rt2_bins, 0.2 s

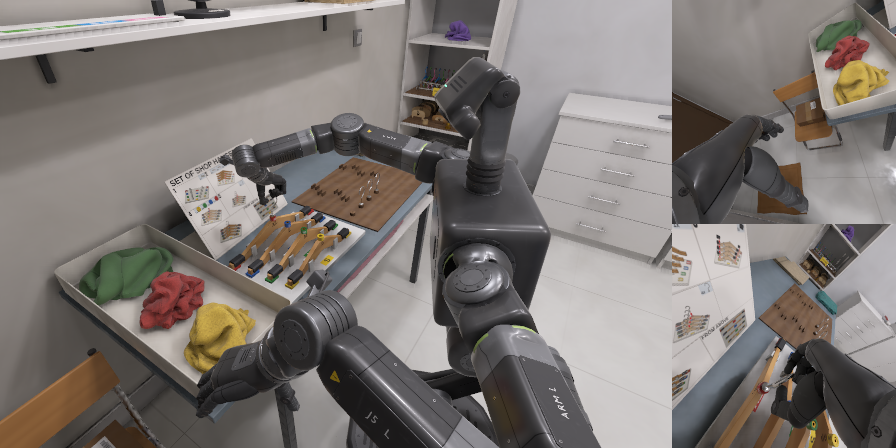R 589 -342 173, 0 -1 -100, -31 -95 1, 9, tips 18 30 106, 18 65 107, 6 44 74, -10 40 66, -22 39 60. L 357 383 292, 0 0 -100, -100 0 0, 96, tips 15 12 123, 21 -106 124, 4 -106 125, -13 -107 122, -28 -104 102. Base. Camera 185 653 806, 15 -81 -57, -98 -18 0

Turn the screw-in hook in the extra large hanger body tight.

0 127 127 142 129 128 171 229 128 128 128 128 128 128 128 128 128 128 128 128 128 128 128 127 127 129 128 128 128 0 128 128 128 128 128 128 128 128 128 128 128 128 128 128 128 128 128 128
